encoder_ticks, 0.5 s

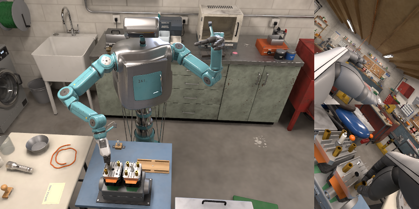R joints 53 62 -56 99 48 -60 42, 535 -369 991, 1 0 -100, 100 -8 0, 2, tips 16 34 124, 16 59 125, 7 44 63. L joints 75 22 -5 108 56 -69 85, 512 152 1552, 27 -96 5, -92 -28 -27, 96, tips 15 12 123, 21 -106 124, 4 -106 125. Torso joints 392. Base. Camera 1383 -418 2015, -73 28 -62, 36 93 0
2646,2758,1413,3173,2594,1370,2531,2,16,34,124,16,59,125,7,44,63,2899,2298,1997,3272,2681,1267,3020,96,15,12,123,21,-106,124,4,-106,125,392,0,0,2048

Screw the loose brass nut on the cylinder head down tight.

2646,2758,1413,3173,2594,1370,2531,1,3,36,124,28,58,125,7,44,68,2899,2298,1997,3272,2681,1267,3021,96,15,12,123,21,-106,124,4,-106,125,392,0,0,2048
